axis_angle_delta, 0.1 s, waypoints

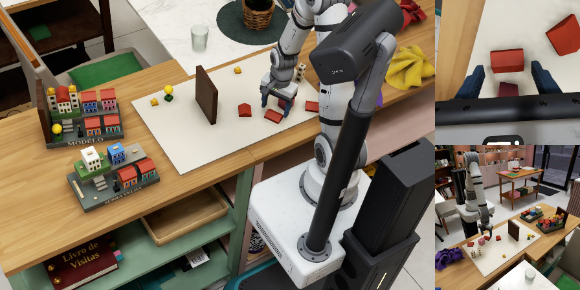R 433 -81 52, 0 0 -100, 88 48 0, 70. Base. Camera -591 812 1437, 54 -36 -76, -50 -86 5

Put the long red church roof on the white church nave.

position: 0.0 0.1 0.1; rotation: -0.45 -0.25 -0.86 0.4; gripper: 7.1
base: 0.0 0.0 0.0
